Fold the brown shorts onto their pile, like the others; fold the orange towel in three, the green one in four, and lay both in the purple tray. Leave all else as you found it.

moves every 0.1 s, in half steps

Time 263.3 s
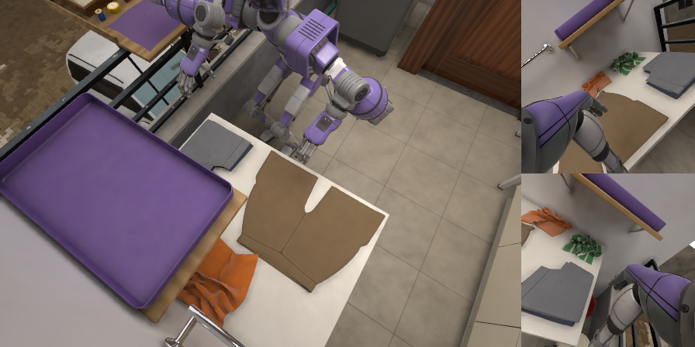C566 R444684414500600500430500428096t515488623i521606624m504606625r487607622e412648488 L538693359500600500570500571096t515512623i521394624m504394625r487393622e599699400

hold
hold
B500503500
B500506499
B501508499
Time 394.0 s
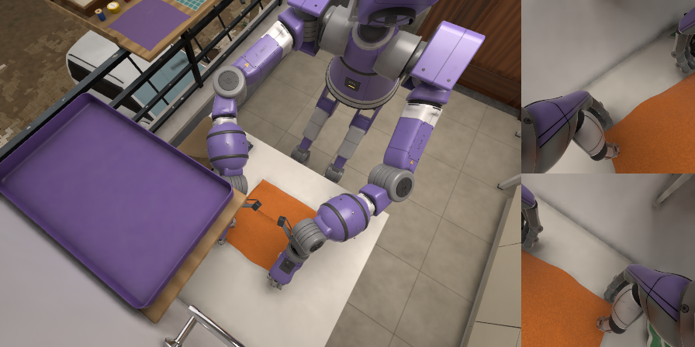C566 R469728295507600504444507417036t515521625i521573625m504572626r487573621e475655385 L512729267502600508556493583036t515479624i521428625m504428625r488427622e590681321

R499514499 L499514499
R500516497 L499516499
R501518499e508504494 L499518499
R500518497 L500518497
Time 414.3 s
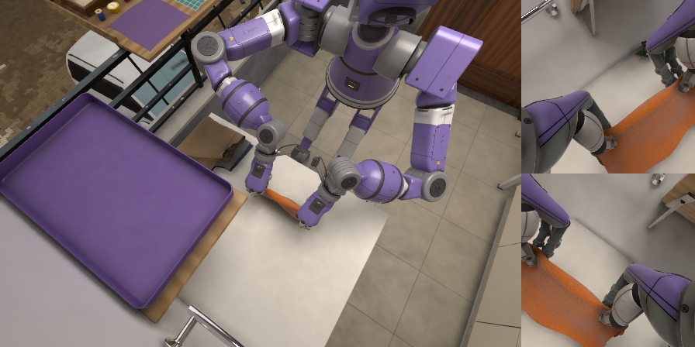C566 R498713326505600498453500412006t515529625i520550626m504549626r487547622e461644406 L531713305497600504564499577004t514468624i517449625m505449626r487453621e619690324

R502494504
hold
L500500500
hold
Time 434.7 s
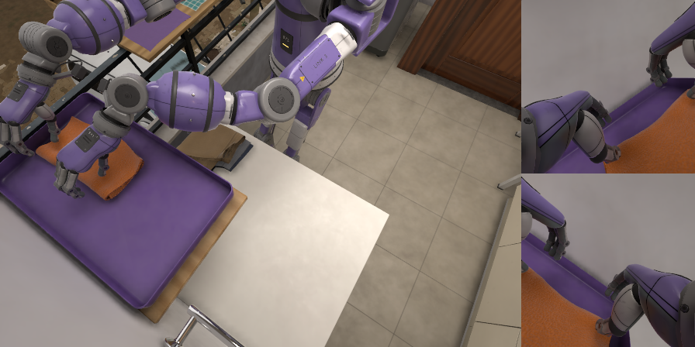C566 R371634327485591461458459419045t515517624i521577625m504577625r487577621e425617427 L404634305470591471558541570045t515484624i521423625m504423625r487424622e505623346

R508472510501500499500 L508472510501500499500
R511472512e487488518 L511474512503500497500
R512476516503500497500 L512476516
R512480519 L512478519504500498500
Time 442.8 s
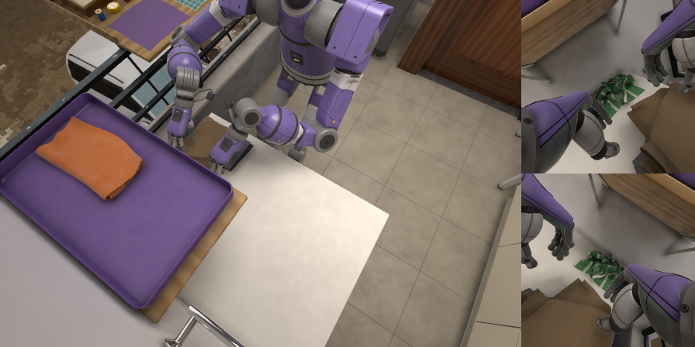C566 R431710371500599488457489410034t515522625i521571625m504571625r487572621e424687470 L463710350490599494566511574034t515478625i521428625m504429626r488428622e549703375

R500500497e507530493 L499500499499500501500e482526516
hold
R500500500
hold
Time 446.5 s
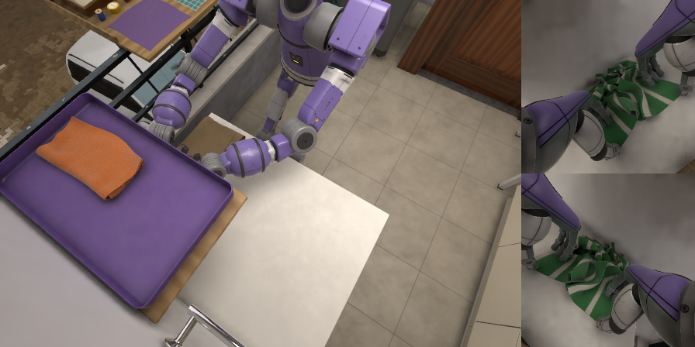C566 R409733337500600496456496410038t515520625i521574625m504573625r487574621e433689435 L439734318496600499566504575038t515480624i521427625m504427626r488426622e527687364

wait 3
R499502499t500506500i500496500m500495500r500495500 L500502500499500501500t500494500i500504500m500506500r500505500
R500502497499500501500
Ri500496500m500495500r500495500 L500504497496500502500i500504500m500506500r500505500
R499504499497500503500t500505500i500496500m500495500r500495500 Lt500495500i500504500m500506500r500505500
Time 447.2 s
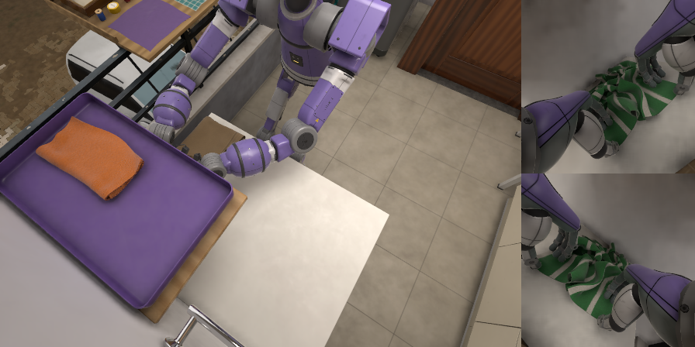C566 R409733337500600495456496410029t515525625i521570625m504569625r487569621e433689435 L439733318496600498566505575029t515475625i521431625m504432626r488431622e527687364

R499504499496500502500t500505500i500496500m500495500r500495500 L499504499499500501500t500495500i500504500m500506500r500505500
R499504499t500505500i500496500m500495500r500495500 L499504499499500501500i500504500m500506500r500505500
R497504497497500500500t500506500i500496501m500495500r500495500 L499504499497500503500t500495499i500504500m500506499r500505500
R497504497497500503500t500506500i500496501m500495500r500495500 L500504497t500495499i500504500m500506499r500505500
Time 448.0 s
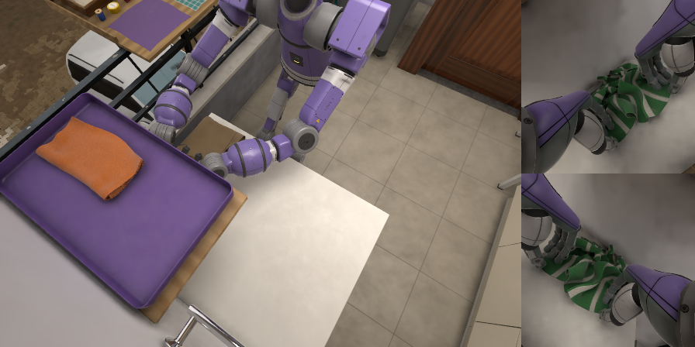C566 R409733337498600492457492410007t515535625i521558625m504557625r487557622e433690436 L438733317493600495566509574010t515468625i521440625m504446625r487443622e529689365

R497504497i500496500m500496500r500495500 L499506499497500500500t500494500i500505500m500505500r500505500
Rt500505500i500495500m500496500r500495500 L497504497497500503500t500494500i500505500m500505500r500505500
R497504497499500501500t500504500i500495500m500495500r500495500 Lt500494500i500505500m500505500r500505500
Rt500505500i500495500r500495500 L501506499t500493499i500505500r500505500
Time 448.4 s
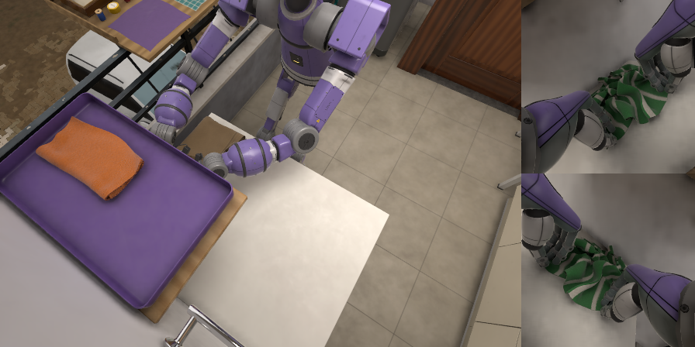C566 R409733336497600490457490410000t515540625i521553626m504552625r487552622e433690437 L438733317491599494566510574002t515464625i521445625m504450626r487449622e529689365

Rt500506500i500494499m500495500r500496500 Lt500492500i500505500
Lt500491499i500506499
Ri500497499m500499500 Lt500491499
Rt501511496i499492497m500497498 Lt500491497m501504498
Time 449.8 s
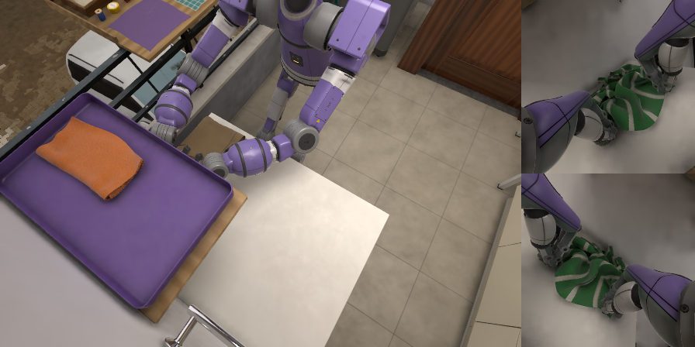C566 R408733336497599490457490410000t514544625i522550626m504547625r487547622e433690437 L438733317491599493566511574000t514455625i523452625m503451626r487453622e529689365

R500496500 L503498500
R500490503497500500500 L504492501499500501500
R502482504494500503500 L507484501497500503500
R506478505494500503500 L511478499494500503500
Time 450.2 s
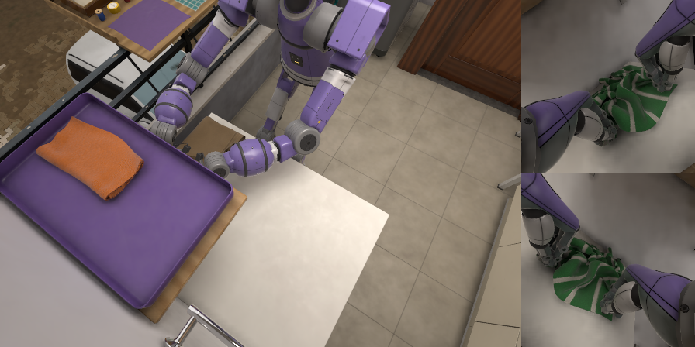C566 R409732336496599488457488411000t514544625i522550626m504547625r487547622e433691438 L439732317490599492566512574000t514455625i522451625m503451626r487453622e531690365

R509476505493500502500 L517476496493502505500
R509478502493500502500 L521480495495504506500e535510486
R509484502494500503500t501499499i499500500m500503500r500504500 L526484492496504504500
R509488502494500503500 L526486489496502504500
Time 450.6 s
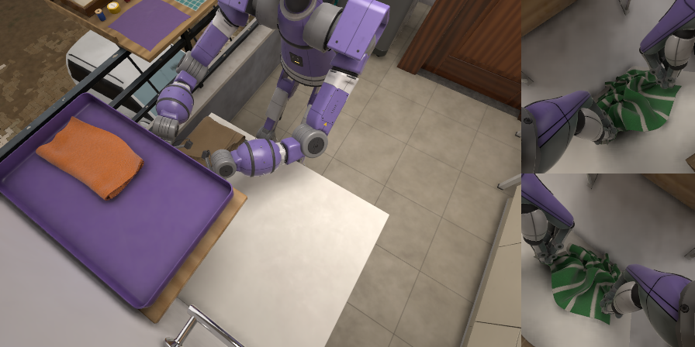C566 R410727337494599484457483411000t514544625i522550626m504547625r487547622e432692441 L442728316487599489567517572000t514455625i522451625m503451626r487453622e537692362

R507492501494500503500 L524490489497502503500
R506494500t500503499i499498499 L518494492497502503500
R503496500499500501500i500497499 L514498494
R503498500t501504499i500497499 L510500495
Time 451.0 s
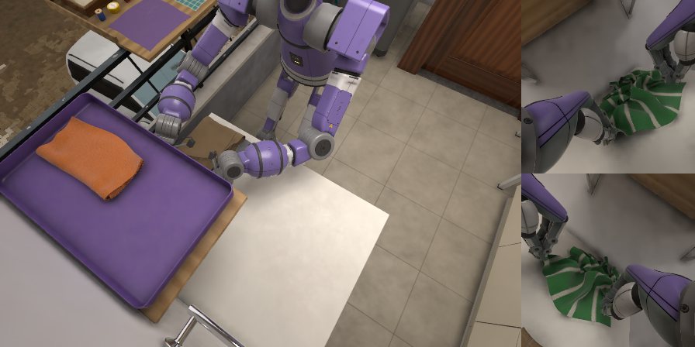C566 R412726337492598481458480412000t514542625i521552626m504550625r487551622e432693442 L447726314485598487567520571000t514455625i522451625m502451626r487453622e542694361

Rt501504499
hold
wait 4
Rt500503499i500498499
hold
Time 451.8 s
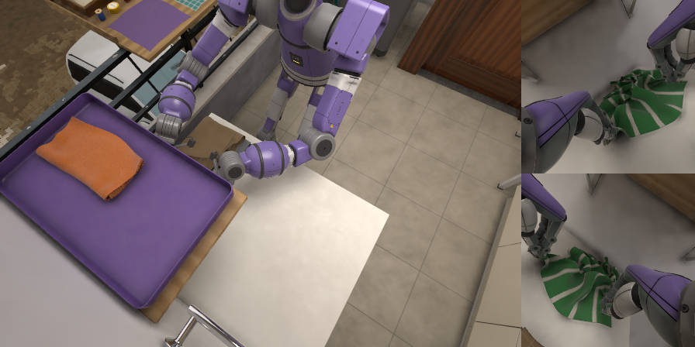C566 R412725337492598481458480412000t514542625i522552626m504550625r487551622e432693442 L448726313485598487567520571000t514455625i522451625m502451626r487453622e543694361

hold
Ri499497499m500499500
Rm500499499
hold
hold
Rt501504499i500497499
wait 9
Rt500503498
hold
hold
Rt501505499
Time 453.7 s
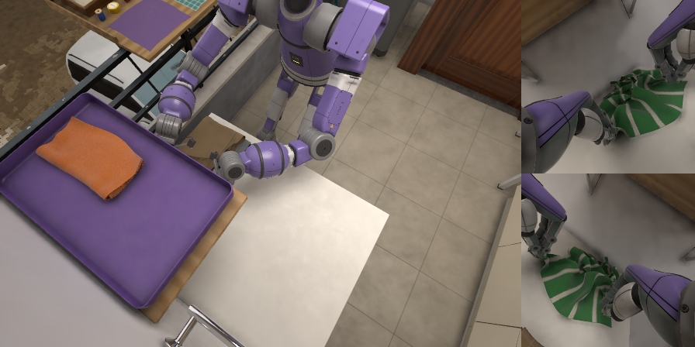C566 R412725337492598481458480412000t514542624i522552626m504550625r487551622e432693442 L448726313485598487567520571000t514455625i522451625m502451626r487453622e543694361

Rt501504499i500498499
R499502499t500496500i500505500m500507501r500507501
R496502496501496499500t500484500i501515501m500517501r500517501
R493502496506494497500t500479500i500520500m500522501r500521500
R488502495508492497500t500481500m500516500
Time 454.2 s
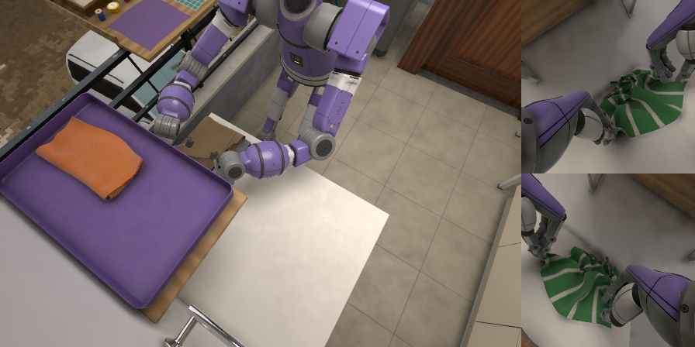C566 R411726337494598483459482410019t515531624i522564626m504564626r487565623e432691441 L448726313485598487567520571000t514455625i522451625m502451626r487453622e543694361

R490504493508490497500i499510499m500509500
R490506491508488497500t501496500i499504499
R488508492511486497500i499501500r500501500
R488506492511486497500
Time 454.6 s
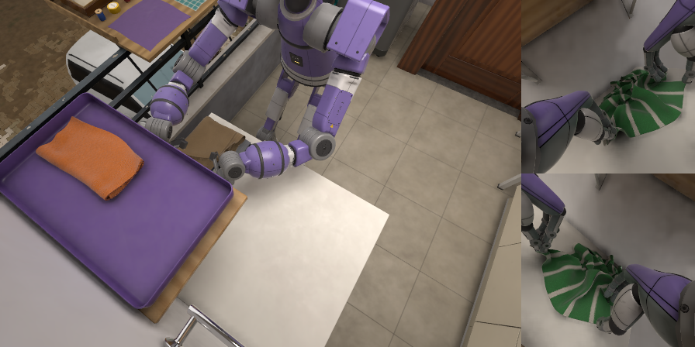C566 R409727335497599488466488407038t515520624i521573625m504573626r487573622e431688437 L448726313485598487567520571000t514455625i522451625m502451626r487453622e543694361

R490506493511488497500
R493508493508488497500
R494510492507490498500
R493512493506492500500
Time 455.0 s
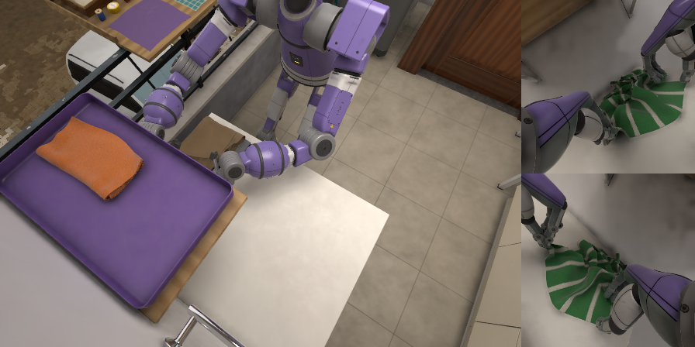C566 R407729334500600496475496403038t515520624i521573626m504573626r487574622e430684432 L448726313485598487567520571000t514455625i522451625m502451626r487453622e543694361

R494512495506494500500
R496512496503494500500
R499514499503496500500
R500514500
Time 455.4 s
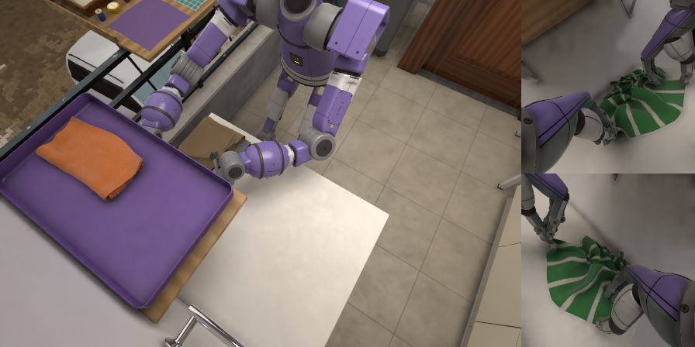C566 R406732333501600499479499402038t515520624i521573626m504573626r487574622e431682429 L448726313485598487567520571000t514455625i522451625m502451626r487453622e543694361

R500512500
R500512500
R500508500
R500508500
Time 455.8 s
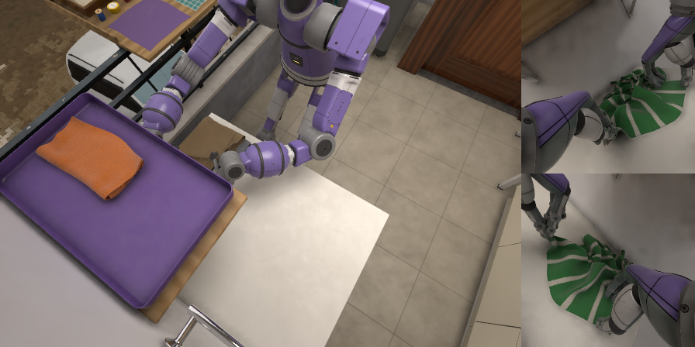C566 R406733333500600499479499402038t515520624i521573626m504573625r487574622e432683428 L448726313485598487567520571000t514455625i522451625m502451626r487453622e543694361

Rm500501500
R500508503
hold
Rm500502501
Rt500504500i500496500m500498501r500496500
R500504503t500505499i500496499m500500501r500494500
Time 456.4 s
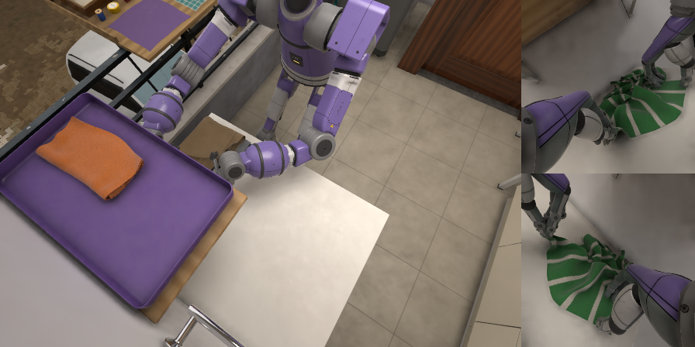C566 R406733333500600498479498402036t515521624i521572626m504573624r487573622e432683428 L448726313485598487567520571000t514455625i522451625m502451626r487453622e543694361

R500502503501498499500t501512498i500492498m500498500
R501500501t501519495i500489497m500495499r500496500
R501496501501496499500
R501492501500496500500t499493502i500504502m500499501r500502500
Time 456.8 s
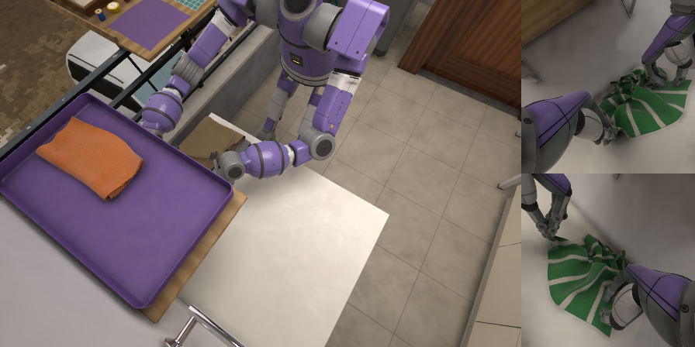C566 R406733333501600499481499402011t516538620i521561623m504568624r487567622e432682428 L448726313485598487567520571000t514455625i522451625m502451626r487453622e543694361

R501488501501494501500
R503490503501492501500t499486504i500508502e492490503
R503492503500490500500
R503500506500490500500
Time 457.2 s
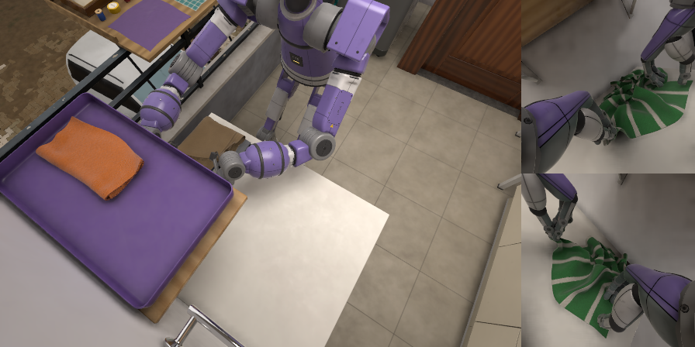C566 R407731334500600499487499401029t515525624i521569625m504570625r487569622e430681429 L448726313485598487567520571000t514455625i522451625m502451626r487453622e543693361

R502502504
R500502503500498500500
R500500500
hold
R500500500
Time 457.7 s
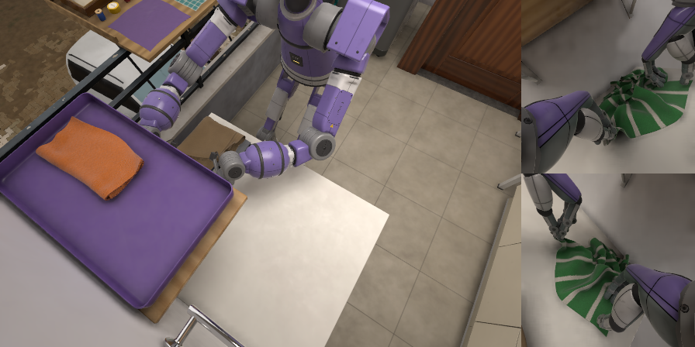C566 R407731334500600499489499401030t515524625i521569625m504570625r487570622e430681429 L448726313485598487567520571000t514455625i522451625m502451626r487453622e543694361

R500500503
R500502506500498503500
R500502506
R500504506500498503500
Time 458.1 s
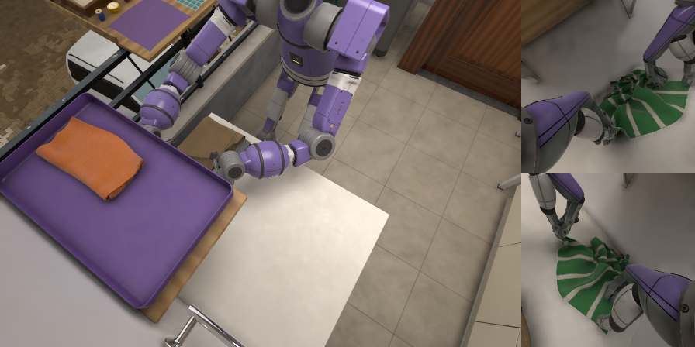C566 R407732335499600499490499400030t515524625i521569625m504570625r487570622e430682430 L448726313485598487567520571000t514455625i522451625m502451626r487453622e543694361

R500508506500498503500
R500510506502498504500
R500510503
R500508500
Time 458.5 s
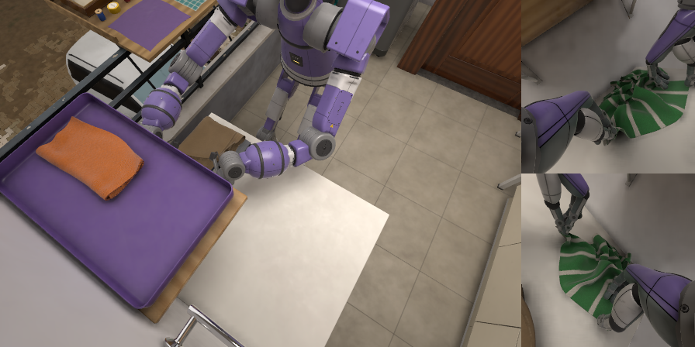C566 R407733336496600500491500400030t515524625i521569625m504570625r487570622e430682431 L448726313485598487567520571000t514455625i522451625m502451626r487453622e543694361

R500508500
R500506500
R500506500500500500500
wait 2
Rt500506500i500496500m500495500r500494500
hold
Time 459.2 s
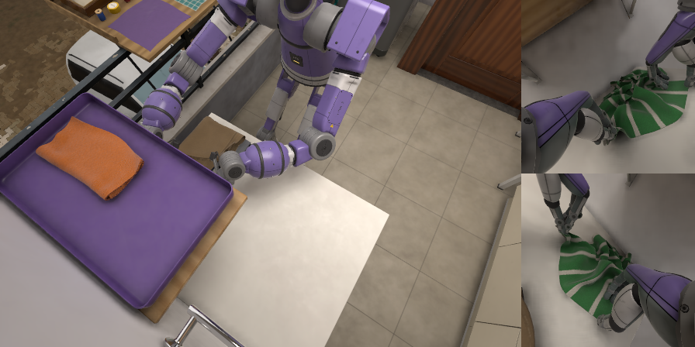C566 R407734336496600499491499400029t515524625i521568625m504569625r487569622e430683431 L448726313485598487567520571000t514455625i522451625m502451626r487453622e543694361

Ri500495500m500495500r500494500
Rt500507500i500495500m500495500r500494500
Ri500495500m500495500r500494500
Rt500507499i500495500m500495500r500494500
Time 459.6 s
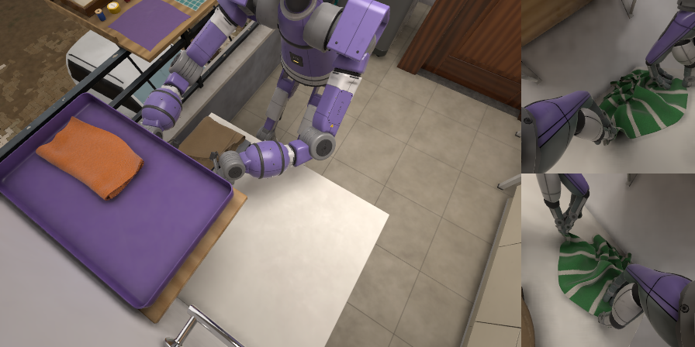C566 R407733336496600500491499400018t515529625i521562625m504562625r487560622e430683431 L448726313485598487567520571000t514455625i522451625m502451626r487453622e543694361

Rt500508499i500495500m500495500r500494499
Rt500508499i500495500m500495500r500494500
Ri500495500m500495500r500494500
Rt500507500i500494500m500495500r500495500
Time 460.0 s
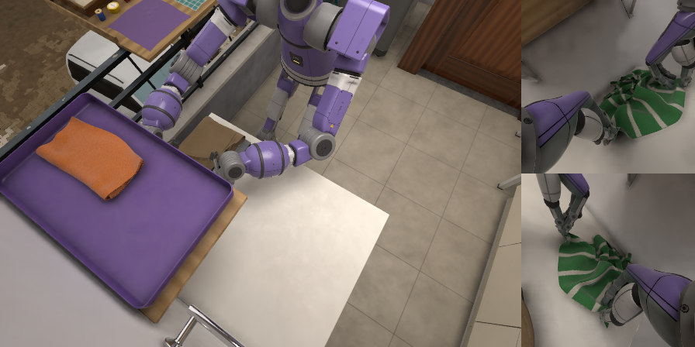C566 R407734336496600500491499400007t514534625i521557626m504556625r487553622e430683431 L448726313485598487567520571000t514455625i522451625m502451626r487453622e543694361

Rt501507500i500494500m500495500r501494500
Rt501507499i500494499m500495500
Rt501508499i500493499m500494500
Rt501504499m500494499
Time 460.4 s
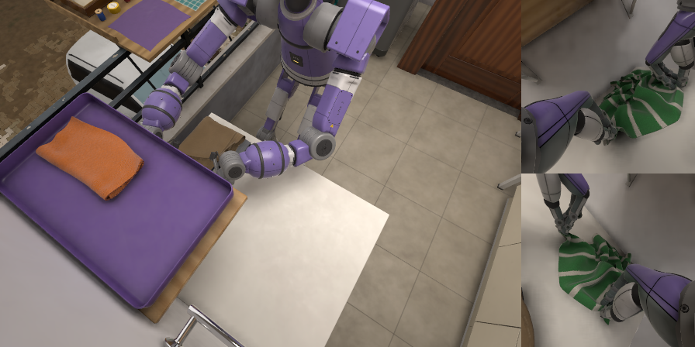C566 R407733336496600499491499400000t514537626i521553626m504552626r488547622e430683431 L448726313485598487567520571000t514455625i522451625m502451626r487453622e543694361

Rt501508498i500495499m500498499
Rt501514496i499492497m501497498
Rt502518495i499492497m501497498
Rm501496498
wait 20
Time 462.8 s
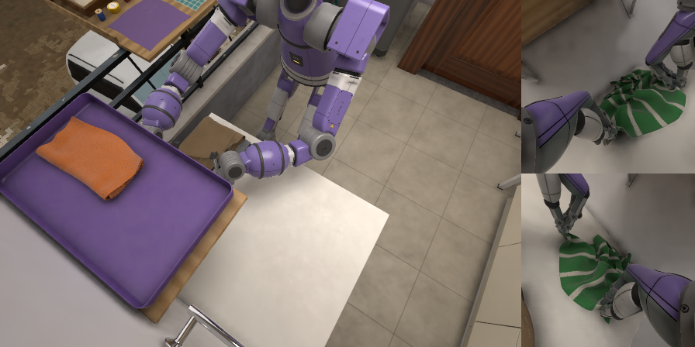C566 R407733336496600499491499400000t514539626i521553626m504551626r488547622e430683431 L448726313485598487567520571000t514455625i522451625m502451626r487453622e543694361

R500504503499502499500t502517494i499489496m500495498
R500500503t502521492i498486495m500494497
R500496503496504499500t503522492
R500488503494506497500
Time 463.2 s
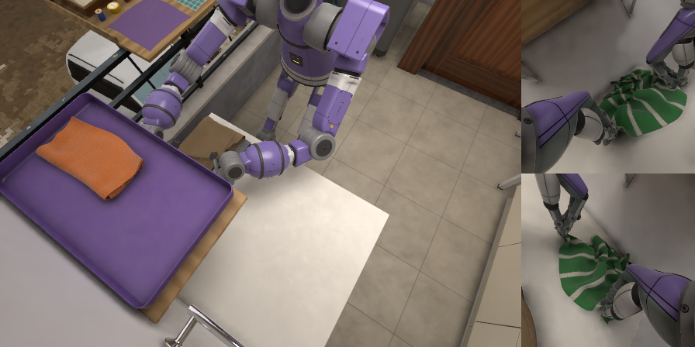C566 R407733336497600497489497401000t513539625i520552626m504551626r488547622e430683432 L448726313485598487567520571000t514455625i522451625m502451626r487453622e543694361

R502482504491510498500
R503480506489512501500
R503480508486516501500
R502480513484516499500
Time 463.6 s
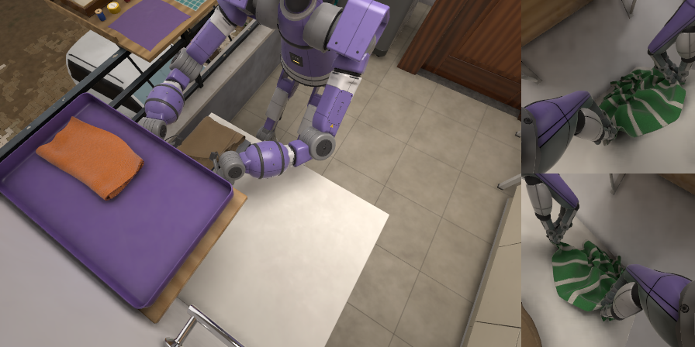C566 R408728337497599489480488403000t513539625i520552626m504551626r488547622e429686438 L448726313484598487567520571000t514455625i522451625m502451626r487453622e543694361

R502484513484516499500
R502488513487514499500
R502492510490510499500
R500494508494506500500
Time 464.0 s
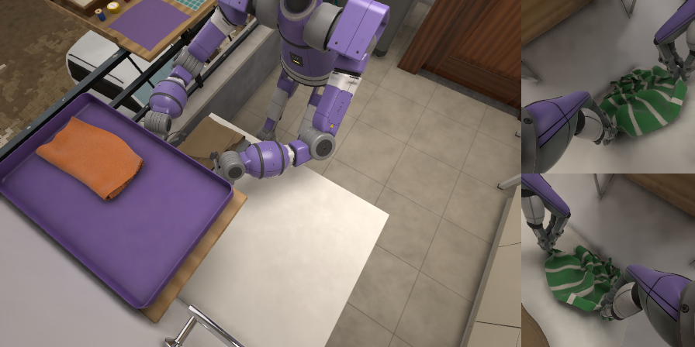C566 R408726340496598480471480406000t513539625i520552626m504551626r488547622e429689445 L448726313485598487567520571000t514455625i522451625m502451626r487453622e543694361

R502498504497504500500
hold
hold
hold
R501498499 L504500498
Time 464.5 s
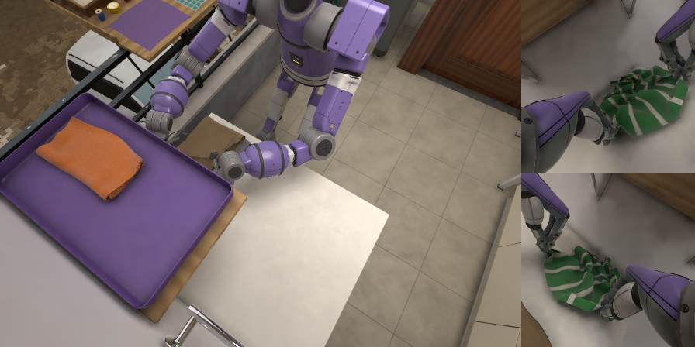C566 R408726340495598480470479407000t513539625i520552626m504551626r488547622e429690446 L448726313485598487567520571000t514455625i522451625m502451626r487453622e543694361

R503498497499500501500 L510500495
R506498497 L517498491499502501500
R506500497497502500500 L519498488497502503500
R507498498497502500500 L525498485
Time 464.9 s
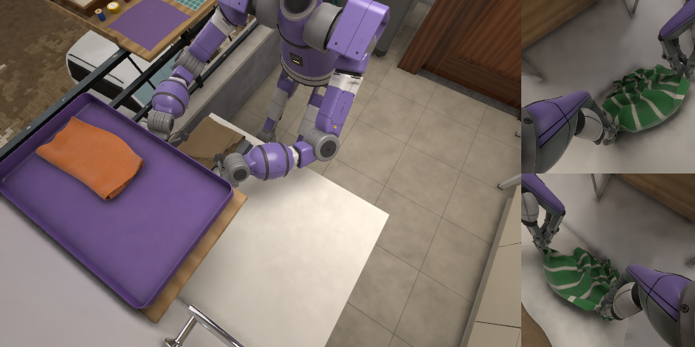C566 R409725339495597478469478408000t513539625i520552626m504551626r488547622e429691446 L451725311483597486568522570000t514455625i522451625m502451626r487453622e546694360

R508498497496502502500 L526498486499502501500
R508498497 L530498484497502503500
R508498497496502502500 L529498483497502503500
R508496497 L530498482497502503500
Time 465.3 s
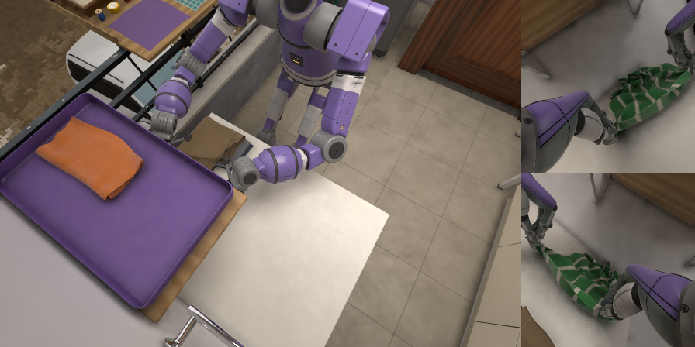C566 R411725338493597476468475409000t513539625i520552626m504551626r488547622e430692446 L457725308481597484568525569000t514455625i522451625m502451626r487453622e552695359

R508496497497502500500 L528496484
R507498495497502500500 L526498486499500501500
R506498497 L522496488497502503500
R504498498499500501500 L517498491
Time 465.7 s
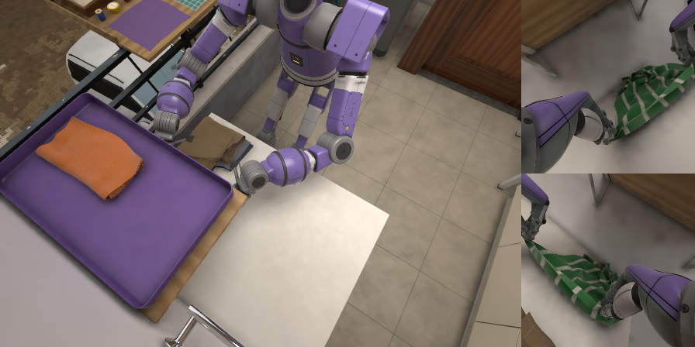C566 R412724338493596474467473409000t513539625i520552626m504551626r488547622e431693446 L462724305479596483569527568000t514455625i522451625m502451627r487453622e557695358

R504498498499500501500 L512500492
hold
L501500499
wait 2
B500501500
